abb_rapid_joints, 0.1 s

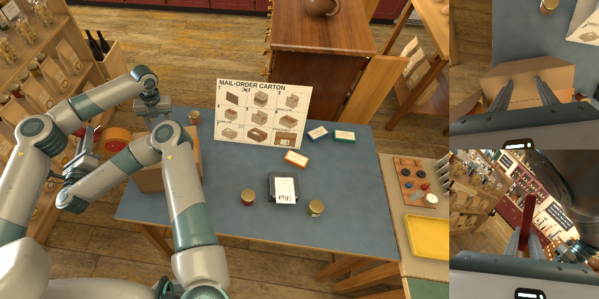R joints 95 -10 -106 110 6 -111 74, 622 191 333, 99 12 -1, 10 -81 58, 22. L joints 98 2 -94 57 102 -93 -119, 704 -33 216, -8 -1 -100, 12 -99 0, 60. Torso joints 748. Base. Camera 53 -287 1029, 57 0 -82, -2 -100 -2
T_ROB_R: MoveAbsJ [94.8,-9.6,-106.3,109.7,5.8,-110.7,73.6], vmax, fine, tool0;
T_ROB_R: g_MoveTo 21.8;
T_ROB_L: MoveAbsJ [97.5,2.1,-94.2,56.5,102.3,-93.0,-118.7], vmax, fine, tool0;
T_ROB_L: g_MoveTo 59.9;
Set_torso [748.3];
Set_base [0.0,0.0,0.0];

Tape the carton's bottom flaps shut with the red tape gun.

T_ROB_R: MoveAbsJ [95.8,-14.4,-108.2,104.5,7.8,-109.8,69.2], vmax, fine, tool0;
T_ROB_R: g_MoveTo 0.0;
T_ROB_L: MoveAbsJ [97.1,2.1,-94.3,56.3,102.4,-92.9,-119.1], vmax, fine, tool0;
T_ROB_L: g_MoveTo 60.0;
Set_torso [747.4];
Set_base [-0.1,-0.2,0.0];
